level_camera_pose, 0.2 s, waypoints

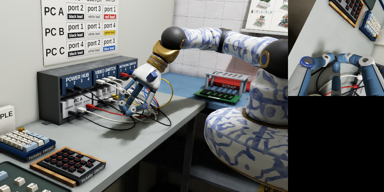R -36 289 797, -51 82 -26, -79 -33 52, 8, tips 0 -12 146, 10 6 141, -10 7 146. Base. Camera 383, 2 29 96, 100 -6 0
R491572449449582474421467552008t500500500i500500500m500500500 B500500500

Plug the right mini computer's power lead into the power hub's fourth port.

R494581442459583462410470532000t500510495m508487493
